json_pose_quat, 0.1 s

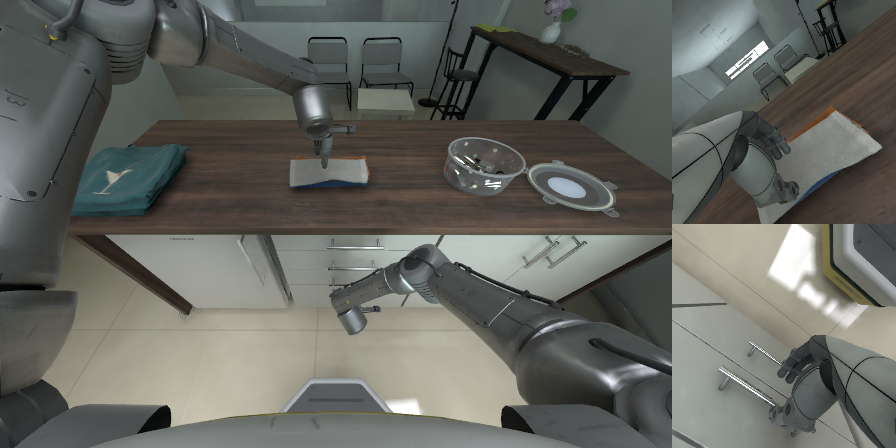R 538 -70 463, 95 0 -32, -32 0 -95, 42, tips 14 21 134, 25 80 135, 7 80 136, -11 80 131. L 763 34 978, 10 0 -100, -100 0 -10, 42, tips 14 -22 134, 25 -80 136, 7 -80 135, -11 -80 131. Base. Head 0 49. Camera 135 0 1379, 66 0 -75, 0 -100 0
{"right": {"position": [0.538, -0.070, 0.463], "rotation": [0.413, -0.575, 0.573, -0.414], "gripper": 0.042, "thumb": [0.014, 0.021, 0.134], "index": [0.025, 0.080, 0.135], "middle": [0.007, 0.080, 0.136], "ring": [-0.011, 0.080, 0.131]}, "left": {"position": [0.763, 0.034, 0.978], "rotation": [0.035, -0.707, 0.706, -0.033], "gripper": 0.042, "thumb": [0.014, -0.022, 0.134], "index": [0.025, -0.080, 0.136], "middle": [0.007, -0.080, 0.135], "ring": [-0.011, -0.080, 0.131]}, "base": [0.000, 0.000, 0.000], "head": [0.001, 0.849]}

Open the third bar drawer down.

{"right": {"position": [0.556, -0.071, 0.460], "gripper": 0.043}, "left": {"thumb": [0.014, -0.021, 0.135]}, "head": [0.002, 0.849]}
